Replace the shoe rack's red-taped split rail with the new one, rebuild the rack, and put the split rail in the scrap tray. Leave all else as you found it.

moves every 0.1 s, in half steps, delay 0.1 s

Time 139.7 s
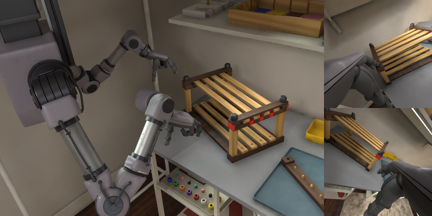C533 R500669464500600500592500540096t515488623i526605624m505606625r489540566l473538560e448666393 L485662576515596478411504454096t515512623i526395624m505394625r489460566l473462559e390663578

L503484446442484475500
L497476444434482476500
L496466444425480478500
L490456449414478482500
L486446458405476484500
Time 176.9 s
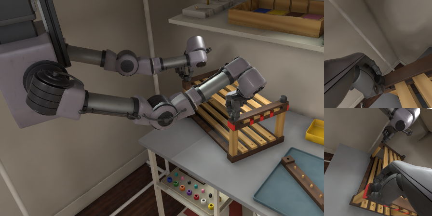C533 R552672496501600500477500597024t516527624i522565625m505567625r488543556l472540551e485634454 L511672587500600500556500417025t514473624i522434625m505433625r488457555l472460551e449625539

R496502501500580502500t499496500i500504500m500504500 L498502498500578500500t500503500i500497500m500496500
R498502502500596500500i500505500 L497500497500596498500i500498500
R500500502500608500500t500497500i500503500 L496500497500610498500m500498500
R500502502500614500500r500498505l500499504 L496500499502614500500t500502500i500499500r500502504l500502503
R502500502500614498500r500499505 L498498502502614500500t501501500r500502506l501502505
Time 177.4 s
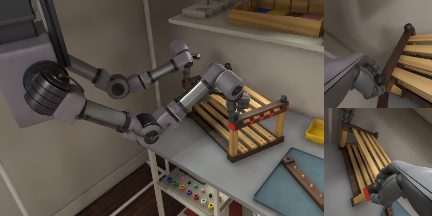C533 R552673497499600500555500583033t515523624i523570626m505570625r488543556l472540551e471651455 L511673587500600499478499402031t514476624i522431625m505429625r488457556l472460551e436647531

R501500504498614498500r500499505l500499504 L498498502502614498500i500499501r500502506l501502505
R499500504498614500500r500499505l500499505 L498498500500614498500i500499501r500501505l500501505
R501500504498612500500r500499505 L500498500500612500500r500500504
R503498503498612500500l500499504 L500498500500612500500i500499500r500500503l500500503
R504500503498614500500i500501500 L500498502498616500500r500500502
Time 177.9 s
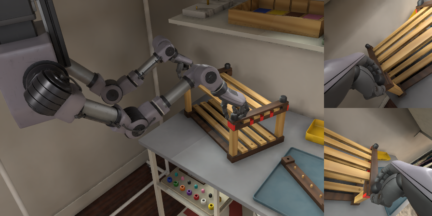C533 R552673497500600501600500494033t515523624i523570625m505571625r489540565l473538558e457653471 L510673587499600501405500469032t515477624i523430626m505429625r489460564l473462558e426657539

R504500503498608500500t500503500i500497500m500497500r500500501 L500498502498610500500t500498501i500504500m500503500
R504498503498600502500t500505500i499494500m500495500 L500498502498600500500t500495501i499506500m500505500r500500501
R502498498498578502500t500505500m500495500 L500498502496578501500t500495500m500505500
R501500496498544500500t500505500i499494500m500500499 L498498502496544501500t500494500i499506500m500506500
R498500500498516500500t499500500i500497500m500499500 L498498502498518502500t500499500i500501500m500506500
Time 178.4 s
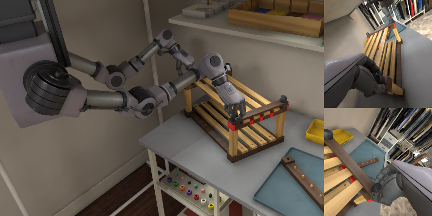C533 R553672497500600500561500420025t515526625i522565626m505567626r489540566l473538560e466638479 L510673587500600501415500552025t515474625i522434626m505434626r489460566l473462559e427650559

R498502500500504502500t501507499i500497499m500496499r500500499l500500499 Lt500496499i500504499m500502499
R500502500500486502500t502513497i500494498m500492498r500500497l500500497 L500500500500486500500t501488497i499507498m500504498r500500498l500500498
R498502500500450500500t502512497m500494498 L498502498500450500500t501484495i499508497m500505497r500500497
R496502501500416500500t502513496i500494498m500494497r500500497 L498500498500416500500t501485496l500500497
R496500499500400500500t500513496i499494498m500492497r500500497l500500498 L500500498500398500500t502484495i499509497m500508497r500500497
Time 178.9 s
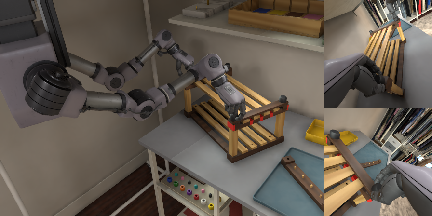C533 R553673497500600500576500435021t516529624i522564625m505566625r489540563l473538557e464640478 L510673587500600500406500534022t514472624i522435625m505435625r489460564l473462558e426651558

R498500498500392500500t500514496i499492498l500500498 L502500498500390500500t503483495i499510497r500500497l500500498
R498500498500386500500t499516495m500491497r500500497l500500498 L502500498500386500500t504481494i499511497m500510496l500500498
R498500498500386500500l500500498 L502500498500386500500t504480494r500500497l500500498
R498500498500386498500i499492497r500501497l500501498 L502500500502386500500l500499498
R498500498502384498500r500501497l500501498 L504500499502386502500i499512497r500499497l500499498
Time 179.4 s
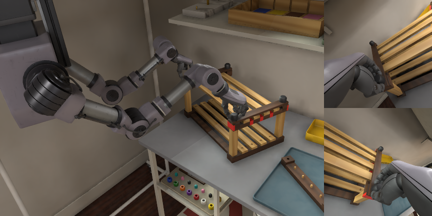C533 R552673497500600499595501530020t516529624i522563625m505566625r489540559l473538554e458654469 L510673587500600499422500437022t515471624i522435625m505435625r489460560l473462554e427657537

R500500498502388500500 L504500501502388502500
R500500498500384502500r500501498l500501498 L504500501502384502500r500499498l500499498
R500500498500386502500 L502500500502386502500
R502500498502390502500 L502500502500392500500
R503500497503402503500 L502500502500402500500r500499499l500499499
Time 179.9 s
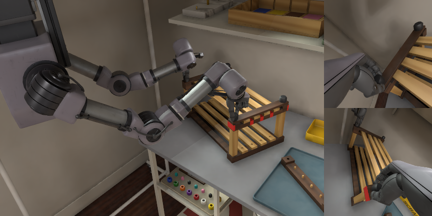C533 R552673497501600499523501597020t516529624i522562625m505565625r488542556l472539551e473649455 L511673587500600500513500401021t514472624i522436626m505435625r488459557l472461552e439644532

R503498497503420503500t500510497i500496499m500495498l500501500 L500500502500420502500t502488497i499507498m500506498
R502498498502454500500t500502500i500499500m500499500l500500501 L498500502500452502500t501498500i500501500m500501500r500500501l500500501
R500500500500482500500t499500500i500501500m500501500l500499500 L498500502500480502500t500501500i500499500m500499500r500501501l500501501
Rt499499500l500499500 L498500500
R500500500500510502500i500501500m500501500 L500500500500512500500t500500499i500498500m500499500
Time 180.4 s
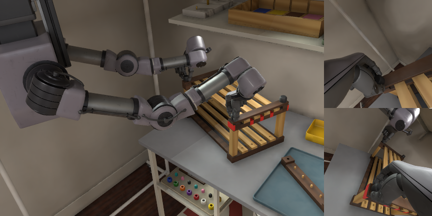C533 R552672496501600500476500597023t517527624i522564625m505566625r488542556l473539552e484634454 L511672588500600500558500419024t514474625i522435626m505434625r488458557l472461552e449625539

R500500502500542500500t499499500i500501500m500501500 L500500498498544500500t500501500i500498500m500499500
R500500502500572500500t499497500i500504500m500504500 L498502498500572500500t500504500i500496500m500496500
R498502502500594500500t499497500 L497502497500594500500i501495500m500495500r500501503l500501503
R500500502500606500500i500503500 L498500498500606500500r500501505l500501505
R499500504502610500500i500502500r500499503l500500502 L498498500502610500500t501501500m500499500r500501506
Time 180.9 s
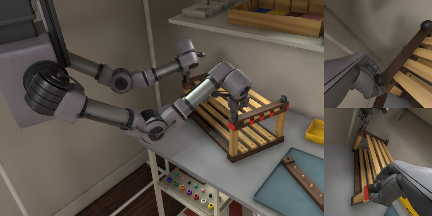C533 R552672496500600499532501595030t515524624i522568625m505570625r488542556l473539551e476647453 L511673587500600499504499400033t514477624i523430626m505429625r488459558l473461554e441642533

R500500502500612500500i500502500r500499505l500499505 L498500500502612500500r500500506l500501504
R502500502498612500500r500498506 L498498500502612498500m500501500r500500504l500501503
R501500504498612498500r500499506l500499505 L498498502500612498500
R501502504498614500500r500499505 L498498502500614500500r500500501
R502502502498614500500i500501500l500500503 L498500500500614500500
